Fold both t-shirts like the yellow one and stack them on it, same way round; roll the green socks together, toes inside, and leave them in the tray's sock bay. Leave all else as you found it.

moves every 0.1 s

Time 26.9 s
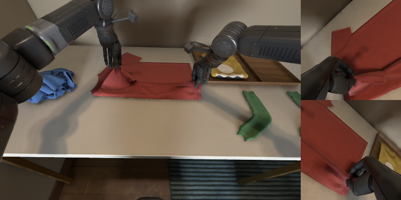C550 R554591352500597475499525597000t516543622i521557625m504554624r488552622l473553610e611522281 L468581368500588453500453412000t518455622i523443626m504449623r488451622l473449609e438537298 E500536

R502505505499500500500e482504515 L501512512498500500500
R501505504499500500500 L502512510498500500500
R501505503499500500500e483507514 L501512509498500500500e524506503
R501503502499500500500e483504513 L502509507e524504501
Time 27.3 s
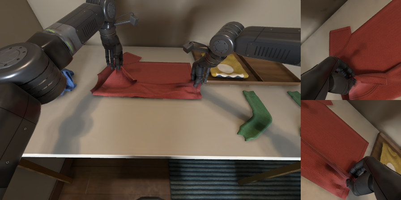C550 R553593354500596473499527596000t516543622i521557625m504554624r488552622l473553610e610525283 L468586372500587450500450413000t518454622i523443626m504449623r488451622l473449609e450540300 E500536

L501505502e509504501
Le495505501
R501501500 Le489503501
Le489503501
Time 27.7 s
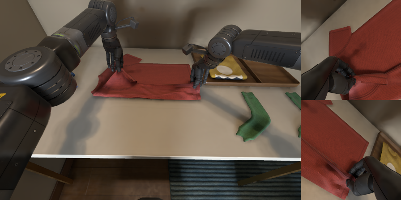C549 R554594355500596473500527596000t516543622i521557625m504554624r488552622l473553610e610527284 L468588373500587450500450413000t518455622i523443626m504449623r488451622l473449609e455541300 E500536

Le490503501
Le490503501
Le490503501
Le490503501
Le490503501
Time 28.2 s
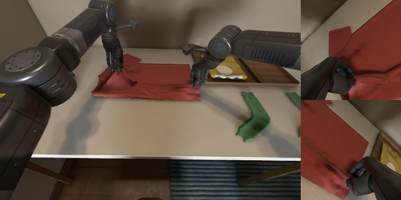C549 R554594355500596473500527596000t516543622i521557625m504554624r488552622l473553610e610527284 L468588374500587450500450413000t518455622i523443626m504449623r488451622l473449609e454541300 E500536

Le490503501
R501500498 L501500498
hold
R501501500501500500500 L501502500501500500500
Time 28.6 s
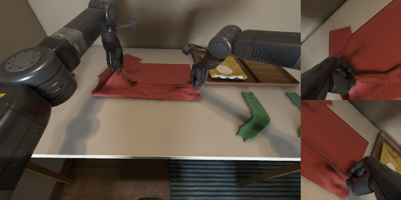C549 R553594355500596473500527596000t516543622i521557625m504554624r488552622l473553610e610527284 L468588374500587451500451413000t518455622i523443626m504449623r488451622l473449609e454541300 E500536

R501503502 L501505502502500500500
R501504503502500500500 L502508503503500500500
R502504503 L502509504503500500500
R502505502502500500500 L501510504504500500500
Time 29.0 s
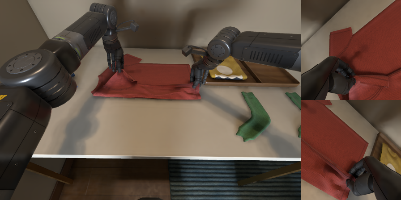C549 R554595356500597475500525597000t516543622i521557625m504554624r488552622l473553610e610528284 L468591376500589454500454411000t518455622i523443626m504449623r488451622l473449609e454542300 E500536

R501506502502500500500 L501511504504500500500
R501506503503500500500 L500512504504500500500
R500505503503500500500 L501512503504500500500
R501506502503500501500 L501512503504500500500
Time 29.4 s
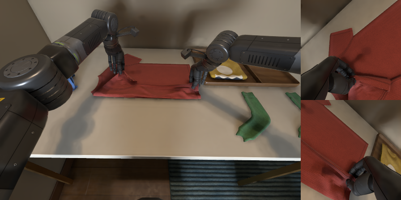C549 R553597357500598478500522598000t516543622i521557625m504554624r488552622l473553610e610528284 L468596378500591459500459409000t518454622i523442626m504449623r488451622l473449609e450545300 E500536

R501506502 L501512502503500500500
R501506502502500500500 L501510501503499500500
R501505501502500500500 L501509501
L501506500502500500500
